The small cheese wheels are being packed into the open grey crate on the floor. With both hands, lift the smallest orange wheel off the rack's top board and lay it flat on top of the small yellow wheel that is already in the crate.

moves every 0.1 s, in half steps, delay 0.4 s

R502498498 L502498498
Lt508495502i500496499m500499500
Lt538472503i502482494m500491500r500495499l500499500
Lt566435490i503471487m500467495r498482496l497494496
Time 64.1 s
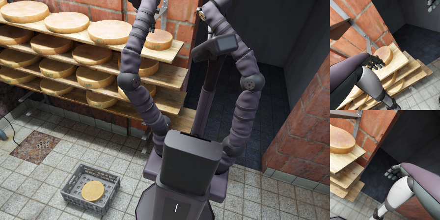C542 R570628529500600500529500596114t515476637i521609641m504609641r487610636l472611618e606633446 L487628528500600500471500404114t515524637i521391641m504391641r487390636l472389618e474641444

Lt561403466i505460475m500459490r497466489l494487491
Lt517393447i504474482m500454478r496463483l489479483
Lt482421456m500474484r496473484l489479481
Li501492492m500487489r498486489
Lt488487491m500494494r499492492l497493492
Lt491494497l499495494
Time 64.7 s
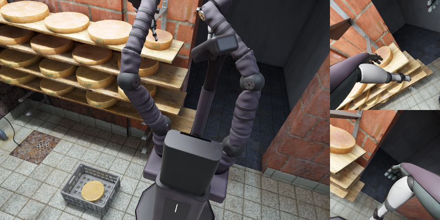C542 R570628529500600500529500596114t515476637i521609641m504609641r487610636l472611618e606633446 L487627528500600500471500404089t583463628i524360627m504359636r486370632l469386616e474641444

Rt508505502i500504499m500501500 Lt494497499l499497496
Rt538528503i502518494m500509500r500505499l500501500 Lr500499499
Rt566565490i503529487m500533495r498518496l497506496 Ll500497497
Rt561597466i505540475m500541490r497534489l494513491 Ll500497496
Rt517607447i504526482m500545478r496537483l489521483
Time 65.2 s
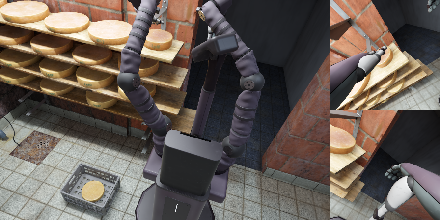C542 R570628529500600500529500596114t515476637i521609641m504609641r487610636l472611618e606633446 L487627528500600500471500404034t566384583i527341611m504329616r482340612l459367600e474641444

Rt482579456m500525484r496527484l489521481 Ll499497496
Ri501508492m500514489r498514489 Ll499497496
Rt487513491m500505495r499508492l497507492 Ll499497497
Rt491506498m500504496l499505494 Ll499498497
Rl499503496 L501504494498498500500l499497496
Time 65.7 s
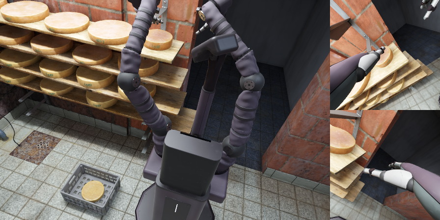C542 R570628529500600500529500596063t591575608i526651618m504654630r484644625l466622611e606633446 L487627528500600500471500404032t561382583i527341610m504329616r482339611l459366599e474641444

Rt496502500r500501499 L499512490494494499500l500499499
Rl500503497 L494524483490488497500l500501500
Rl500503496 L491534478484482496500l501501501
R503500496 L486550472481476493500
Rl499503496 L482566469475472492500
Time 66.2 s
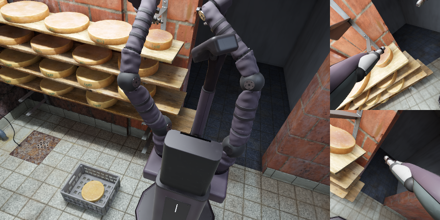C542 R570628529500600500529500596031t562618583i527659610m504670616r482661611l459633600e606633446 L487628528500600499471499404032t561382583i527341610m504329616r482339611l458363595e473641443

Rl499503496 L479584467473468492500
Rl499503497 L477596466471466492500
Rl499503497 L474608468471464492500
Rl499503496 L472618470471464492500
Rl500502497 L472624472473464494500
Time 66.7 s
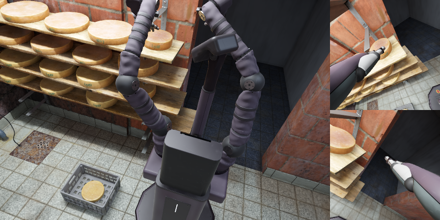C542 R570628529500600500529500596031t561618583i527659610m504670616r482661611l459634600e606633446 L485636523505599488484489402032t561382583i527341610m504329616r482339611l459363596e473642439

L471628476475466494500e502514458
Rl500501498 L471630478477466495500e503512464
Rl500501498 L472632482479468495500e506510471
L472632484478470497500e509504477
L472632484480470497500e512500486
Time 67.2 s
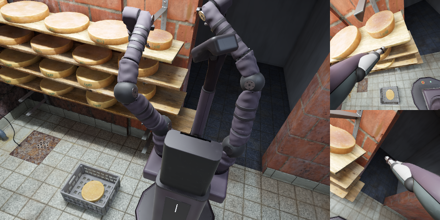C542 R570628529500600500529500596031t561618583i527659610m504670616r482661611l458636596e606633446 L480660516517594470508468406032t561382583i527341610m504329616r482339611l459363596e472645428

L472632486482472497500e511496492
Rl499503497 L471632488484472498500e512494500
L471632488484474498500e511490510
Rl499503496 L471632490484474498500e509486522
L471632490486476498500
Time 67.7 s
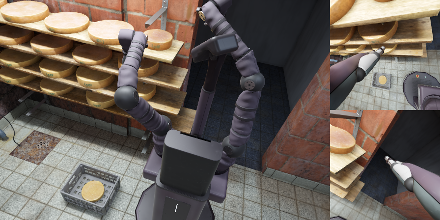C542 R570628529500600500529500596031t561618583i527659610m504670616r482661611l459634599e606633446 L474688512529587459528452417032t561382583i527341610m504329616r482339611l459363596e474647422

Rl500499500 L473632490488476498500
L473632490488478498500
L471632490488478500500
L471632490490478501500
L471632490490478499500
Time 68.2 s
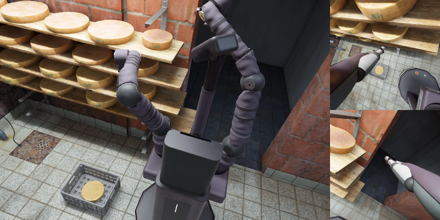C542 R570628529500600500529500596031t561618583i527659610m504670616r482661611l458638595e606633446 L468716510540580455542441431032t561382583i527341610m504329616r482339611l459363596e476644426

L473632492490480499500
L473632492492480499500
L471632492492480501500
L469630490494480501500
L467630489494482501500e513548702
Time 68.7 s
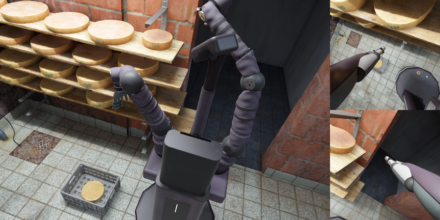C542 R570628529500600500529500596031t561618583i527659610m504670616r482661611l459636596e606633446 L462745508548575455551434444032t561382583i527341610m504329616r482339611l459363596e477639442

L467630489494482501500e490572680
L467634489494482501500
L471634488494482501500
L474634486494482499500
L474634486496484499500
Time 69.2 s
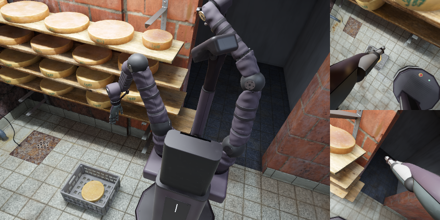C542 R570628529500600500529500596031t561618583i527659610m504670616r482661611l459636596e606633446 L456773507556571458556430456032t561382583i527341610m504329616r482339611l459363596e480641481

L474632486496484499500
L474632486498484500500
L474632486498484500500
L476632484498486500500
L476632484498486500500
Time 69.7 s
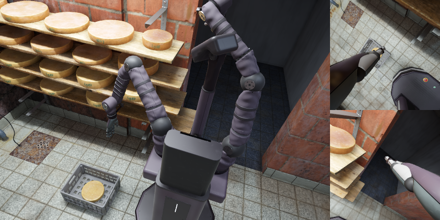C542 R570628529500600500529500596031t561618583i527659610m504670616r482661611l459636596e606633446 L449802505562568461560427468032t561382583i527341610m504329616r482339611l459363596e470663508

L478630483500488500500
L478632483500488500500
L479632481502488500500
L481632479502490500500
L483630477504490501500
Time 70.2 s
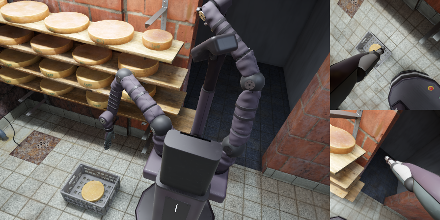C542 R570628529500600500529500596031t561618583i527659610m504670616r482661611l459636596e606633446 L444833502567566467562425477032t561382583i527341610m504329616r482339611l459363596e453695516

L487630478504492501500
L489628476504492501500
L493618477506494501500
L497602477
L499582482
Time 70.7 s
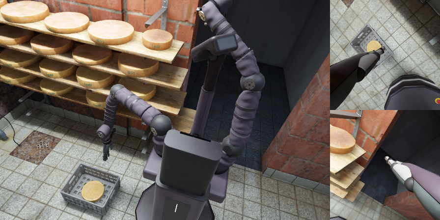C542 R570628529500600500529500596031t561618583i527659610m504670616r482661611l459636596e606633446 L439862498570565472563424481032t561382583i527341610m504329616r482339611l459363596e445723511

L500564486504500503500
L501544490
hold
hold
hold
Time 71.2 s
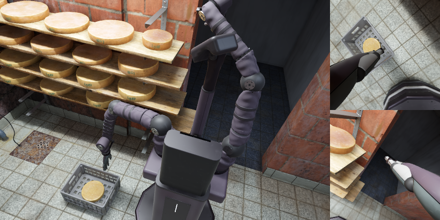C542 R570628529500600500529500596031t561618583i527659610m504670616r482661611l459636596e606633446 L438883495572565476563424481032t561382583i527341610m504329616r482339611l459363596e444741505

hold
hold
hold
hold
L500496500
hold
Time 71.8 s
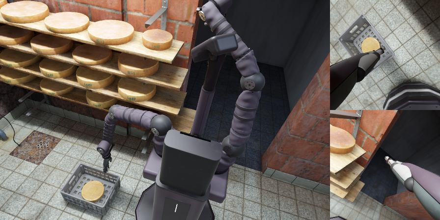C542 R570628529500600500529500596031t561618583i527659610m504670616r482661611l459636596e606633446 L438889493571566477563425480032t561382583i527341610m504329616r482339611l459363596e444747503

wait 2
R502500498 L500500498
R502508498e498510502 L500508498e500512500
R502522498e498524502 L500522498e500526500
R503540496e500540500 L502540498e502542500
R503556496e505548497 L502554500e502558498
R503562496e507552495 L502560500e502564498
R503558496e503552496 L500558500e502560498
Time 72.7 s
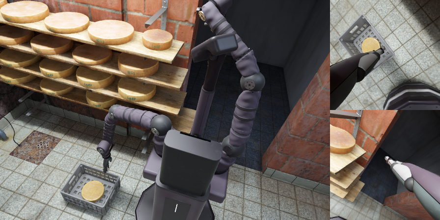C542 R570629529500600500529500596031t561618583i527659610m504670616r482661611l459636596e606634446 L438890493571566477564425480032t561382583i527341610m504329616r482339611l459363596e444748503

R503554496e502552498 L500554498e502558498
R503550496e500552500 L500550498e500554500
R502548498e498552502 L500548498e500550500
R502548498e495552503 L500546500e500550500
R502550498e496552501 L500548500e500550500
